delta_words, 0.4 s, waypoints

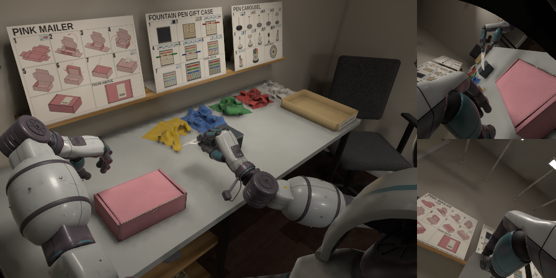R 37 575 917, -64 33 69, -13 -94 32, 0, tips 21 49 153, 25 65 155, 9 56 78. L -273 624 781, 1 93 36, -76 24 -61, 25, tips 21 -35 153, 30 -81 155, 6 -81 154. Base. Camera 763, 5 52 85, 100 -10 0

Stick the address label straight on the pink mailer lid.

R left 106 down 3 near 114 tipaway 1 cw 1 tipleft 1t502506498i501493497m500499500 L up 1 tipaway 0 open 1t500501500i500500500m500501499 B500500500
